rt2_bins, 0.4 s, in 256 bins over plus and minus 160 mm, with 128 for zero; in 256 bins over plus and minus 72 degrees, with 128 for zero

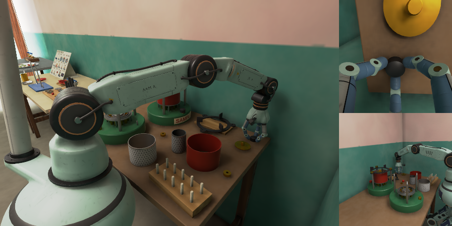R 537 -412 19, -1 0 -100, 67 74 -1, 28, tips 0 -23 146, 19 11 147, -19 11 147. Base. Camera -312 -427 506, 79 43 -43, 47 -88 -2

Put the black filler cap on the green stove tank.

0 122 139 158 128 128 125 236 128 139 122 115 120 118 140 121 119 128 128 128
